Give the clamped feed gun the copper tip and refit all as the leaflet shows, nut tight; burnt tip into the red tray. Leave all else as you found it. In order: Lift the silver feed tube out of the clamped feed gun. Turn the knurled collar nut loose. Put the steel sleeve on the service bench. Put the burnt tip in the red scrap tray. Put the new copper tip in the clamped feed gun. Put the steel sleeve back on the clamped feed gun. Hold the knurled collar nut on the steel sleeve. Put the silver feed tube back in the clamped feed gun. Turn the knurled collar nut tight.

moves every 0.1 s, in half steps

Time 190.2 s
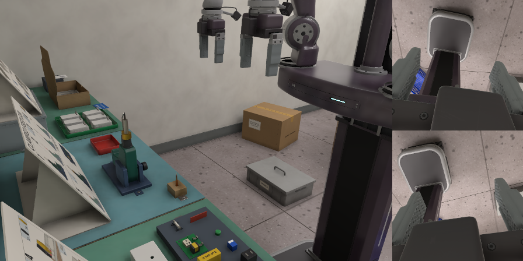C524 R509555513499600500456500590094e563453508 L535548436500600500456500590094e595457426

R502498498 L502498498
R502494498 L502494498
R502480498e500482500 L502482498e500482500
R502464498e498464500 L502466500e500464500
R502452498e500454500 L502452500e500454500
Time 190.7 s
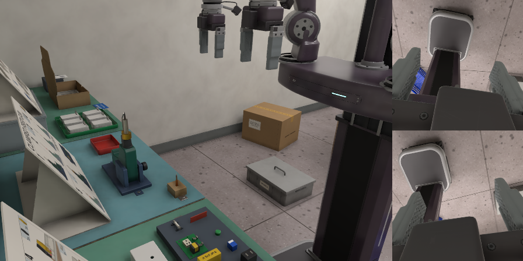C524 R509550513499600500456500590094e563449508 L535543436500600500456500590094e595453426

R502444500e506456499 L504444499e504454499
R502446500e506456499 L504446499e504454499
R504454499e502456500 L504454499e500456500
R502456498e500456500 L502456498e498458500
R502458498e500458500 L500458498e500458500
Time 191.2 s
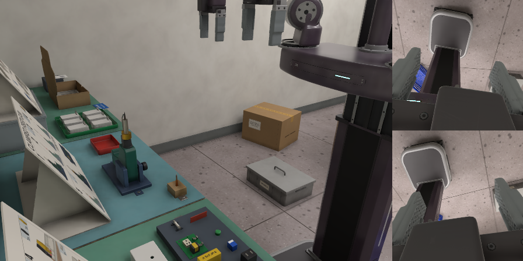C524 R509538513499600500456500590094e564437508 L535530436500600500456500590094e596441426

R502460498e498458500 L502462498e498462500
R502472498e491460502 L502472500e496464501
R502486498
hold
hold
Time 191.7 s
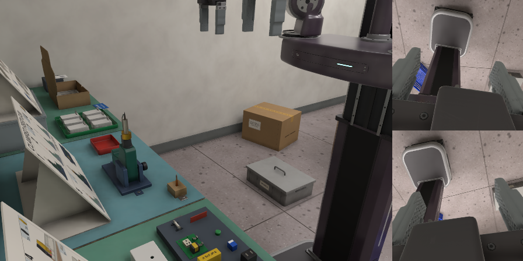C524 R509532513500600500456500590094e562430508 L535525437500600500456500590094e595434426

hold
hold
B500499500
B503494501
L502498498 B507486503
B511476505
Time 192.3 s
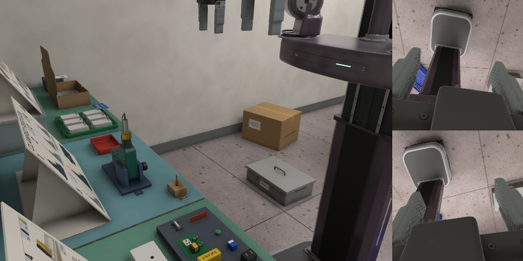C524 R507532514499600500455500590094e560430509 L533525437499600500456499590094e593434428

B516466507
B520457508
B523450510
B526445511
B528442512
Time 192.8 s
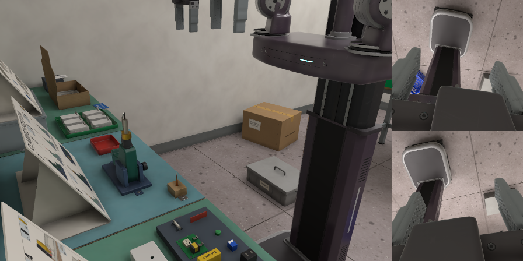C524 R485532527499600500453500588094e539430524 L513525451500600500453500588094e574434443

B528440512
B528439512
B528440512
B527443512
B525448511
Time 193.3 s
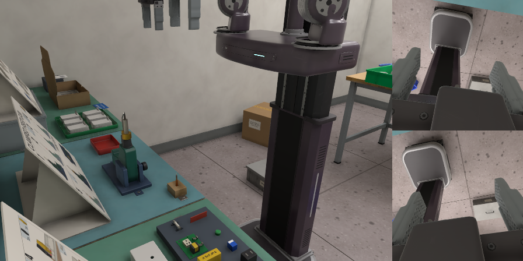C524 R454532543500600499449500586094e508430542 L486525469500600500449500586094e547434463

B522454509
R508496496 B518461507
B514469506
B510479505
B505489502
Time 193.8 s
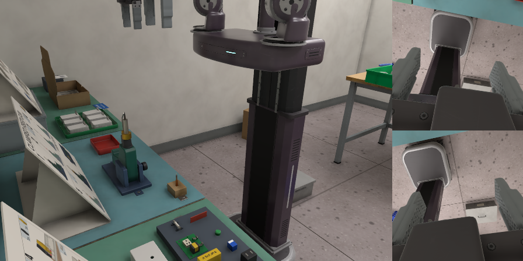C524 R435532552500600499446500584094e490430552 L469525478500600500447500585094e531434474

hold
hold
hold
hold
hold
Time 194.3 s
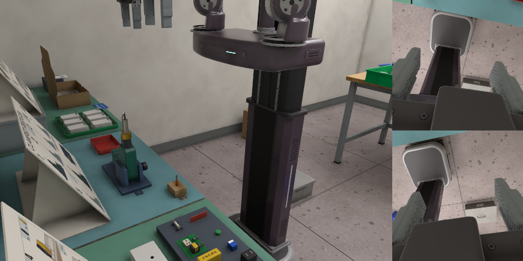C524 R436532552499600500446500584094e489430553 L470525478499600500447500585094e530434474

hold
hold
hold
R505498498500502500460 L505500498500498500460
R504506495500512500460 L498508495500492500460
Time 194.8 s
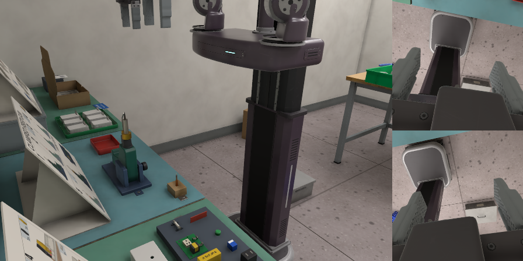C524 R435532552500600500447500585077e489430553 L469525478500600500446500584093e530434474

R501512492500522500469 L490518492500484500460
R499518489500530500500 L484530490500474500476
R500520487500534500500 L481538487500466500500
R503520486500536500500 L479540486499464502500
R505520487499536502500 L481538487499464502500
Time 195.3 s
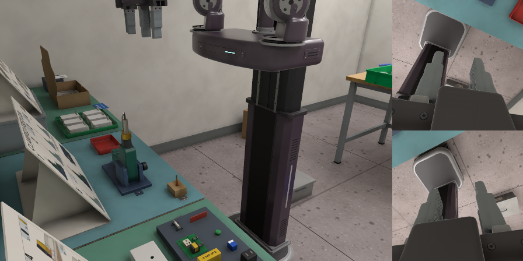C524 R435537549500600500472500596046e485432552 L464533476500600500427500569038e522438474

R505518487499536502500 L481538487499464502500
R502518488500536500500 L482538485499464502500
R502520488500536500500 L480538485501464503500
R502520488500534500500 L479540486502464501500
R503520486500536500500 L481540487500464500500
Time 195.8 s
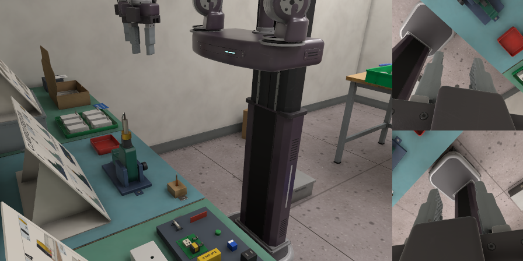C524 R435543546500600500505500600046e481433550 L458544472500600500408500540038e513444472

R503520486499536502500 L481538487499464502500
R505520487499536502500 L479538486499464502500
R504518489500534500500 L481538487499464502500
R502518488500534500500 L481538487499466502500
R502520488499536502500 L479538486499466502500
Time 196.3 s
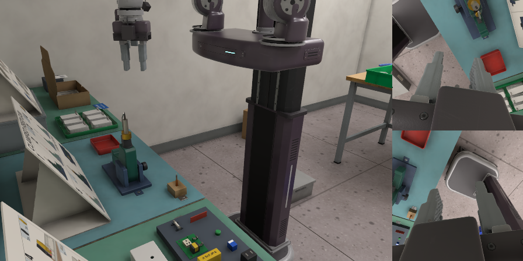C524 R435549543500600500538500592046e476436549 L452555469500600500400500508038e504451470

R503520486499536502500 L479540486499464502500
R503520486500536500500 L482540485500464500500
R502518488500536500500 L482540485500464500500
R502520488500534500500 L481538487499464502500
R503520486499534502500 L481538487499464502500
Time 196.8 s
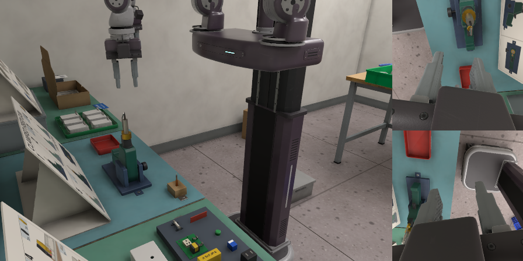C524 R435555540500600500564500577046e471438546 L447566466501600500403501477038e496461468

R505520487499536502500 L481538487499464502500
R502518488500536500500 L483540488499466502500
R502518488500536500500 L486542491499468502500
R503520486499536502500 L490552492499478502500
R503520486499536502500 L494560494
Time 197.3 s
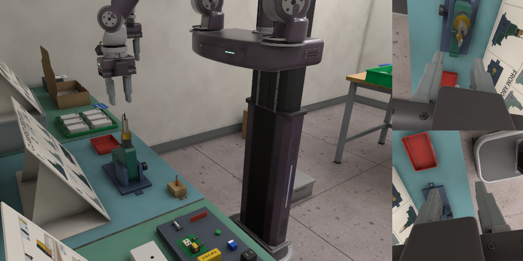C524 R435561536499600500588500548046e467442543 L441579463500600500415500447038e490471466

R502518488500534500500 L497568497
R502520488500534500500 L501568498
R502518488500532500500 L503552499
R503514491500528500500 L503534499
R504506495499516502500 L504514501
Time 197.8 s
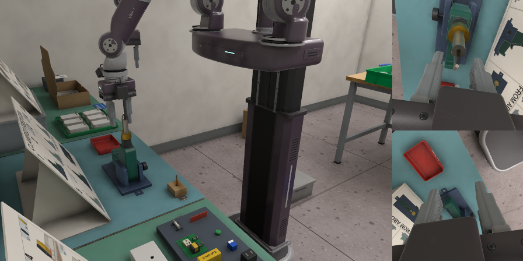C524 R434566533500600500598500521046e462445541 L440593462500600500415500447038e485483466

hold
R503498499
L503498499
hold
hold
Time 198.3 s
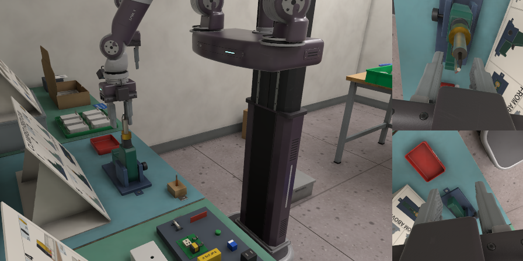C524 R434567533499600500599501517046e462446541 L440595462500600500415499447038e485483466

R504496499
L504496499
hold
R504498499
hold
hold
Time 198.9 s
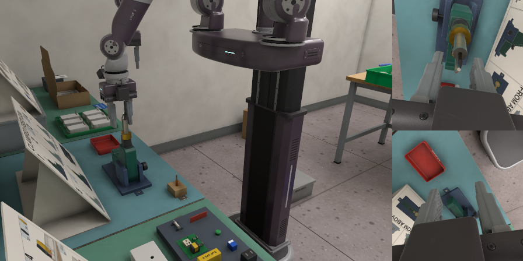C524 R435567533499600500599501517046e463445541 L441595462500600500415499447038e485483466

R503498499 L503506499
L504514499
L504522499502500501500
L504524501
L504522501
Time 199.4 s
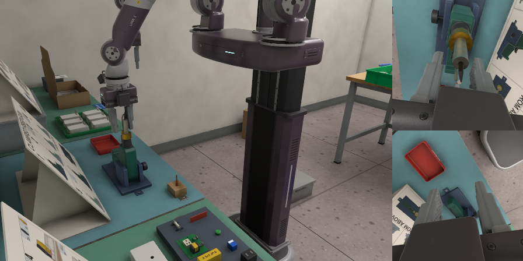C524 R435567533499600500599501517046e463445541 L441599462500600500415500447038e484486465

L502516501
L502508501
hold
hold
L504498499500500500462
